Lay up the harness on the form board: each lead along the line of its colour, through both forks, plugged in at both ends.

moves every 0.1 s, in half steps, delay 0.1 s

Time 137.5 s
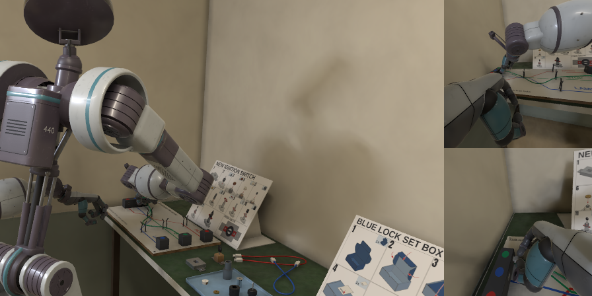C510 R422660771472581552589501545000t521543633i527572636m509556579e484602642 L385662698549587491453518414009t524463634i526421635m508446593e267628597

R496500500499500498500t507517492i504481488
R496500500497500497500
R496500502497500497500
R494500502497500497500
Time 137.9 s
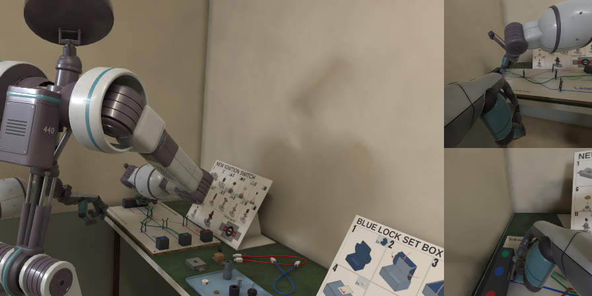C510 R422660771474582551589501545000t522543633i528572636m509556579e484601642 L385662698549587491453518414009t524463634i526421635m508446593e267628597

R494500502497502497500
hold
R495500504497500497500
R495500504497500497500
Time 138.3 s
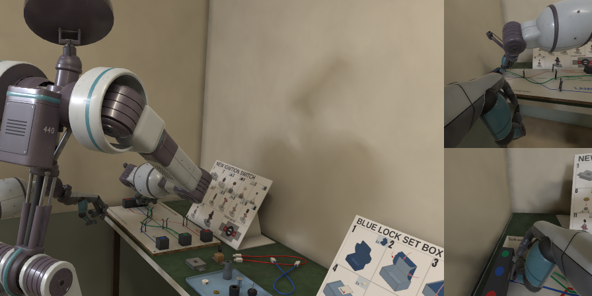C510 R422660771476584549590500544000t522543633i528572636m509556579e482601643 L385662698549587491453518414009t524463634i526421635m508446593e267628597

R495500504497500497500
R495500504497500497500
Re494490511
R495500504497502497500
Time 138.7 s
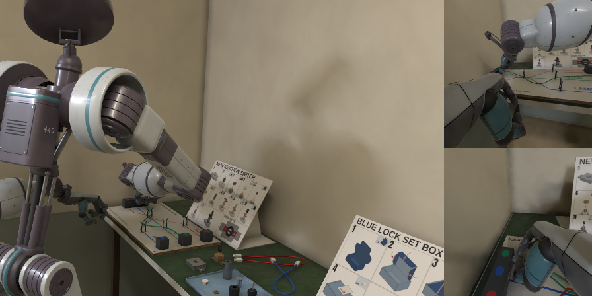C510 R422660771477585547590499544000t522543633i528572636m509556579e482600645 L385662698549587492453518414009t524463634i526421635m508446593e267628597

hold
R496500506497500497500
R496500506497500497500
R496500506497500497500
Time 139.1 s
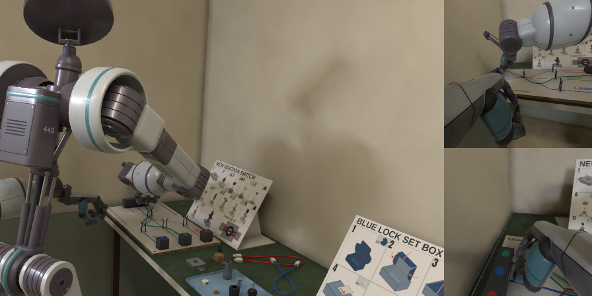C510 R422660771479587545590499543000t522543633i528572636m509556579e481598646 L385662698549587491453518414009t524463634i526421635m508446593e267628597

R496500506497500497500
Rt507517492
R495500504499500498500
hold
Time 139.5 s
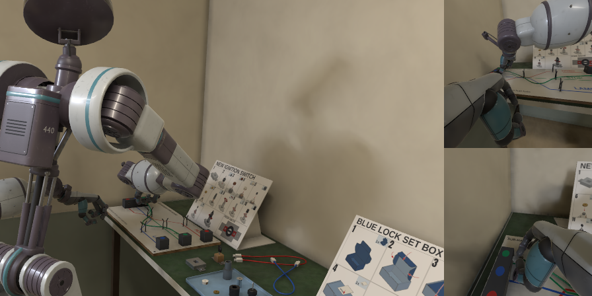C510 R422660771481588544590498543000t522543633i528572636m509556579e480598647 L385662698549587491453518414009t524463634i526421635m508446593e267628597

R496500506
hold
hold
R493500509
R492500512
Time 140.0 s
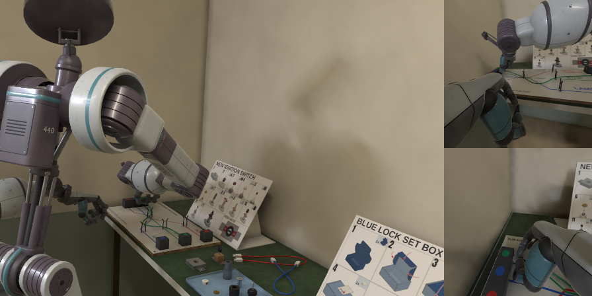C510 R422660771481588544590498543000t522543633i528572636m509556579e480598647 L385662698549587492453518414009t524463634i526421635m508446593e267628597

R490500513
R490500513
R490502513
R491502510498500501500t508517492
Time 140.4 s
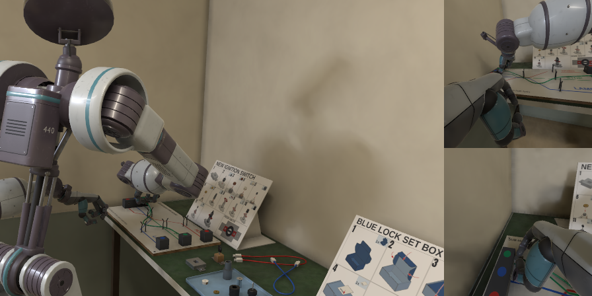C510 R422660772481588544590498543000t522543633i528572636m509556579e479598647 L385662698549587492453518414009t524463634i526421635m508446593e267628597

R492500512491500499500t504517491
R490498513484500498500
R492498512487496501500
R494502511497492503500
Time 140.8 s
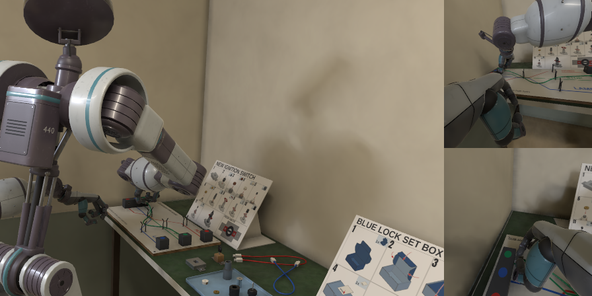C510 R421660772480591537590502544000t521543632i527572636m509556579e477596649 L385662698549587492453518414009t524463634i526421635m508446593e267628597

R495504509507492506500
R495506509513494505500
R494506507515498504500
R492506508516502502500e503510492
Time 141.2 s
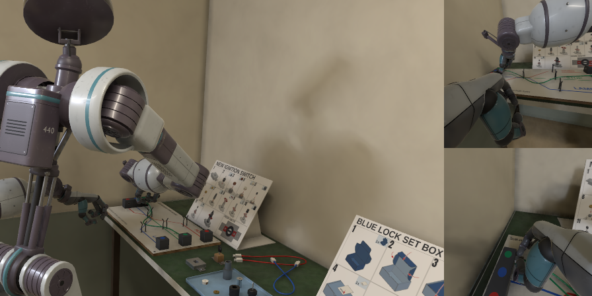C510 R422660772476587543588501547000t521543632i527572636m509556579e480598646 L385662698549587492453518414009t524463634i526421635m508446593e267628597

R492508506514506498500e493510499
R490506507511508495500
R490504507507508495500
R491502508499508494500
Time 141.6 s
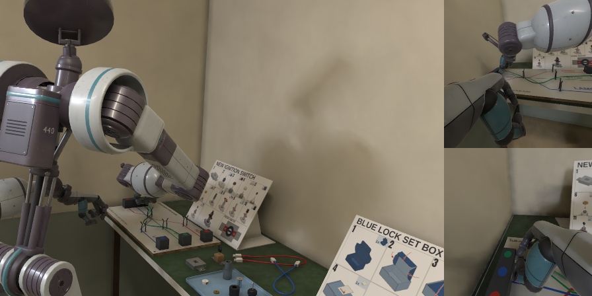C510 R421660772481584551591495542000t521544632i528572636m509556579e479600646 L385662698549587492453518414009t524463634i526421635m508446593e267628597

R491502508493508494500
R490500511488504497500
R492500512484500498500
R492500512482496499500
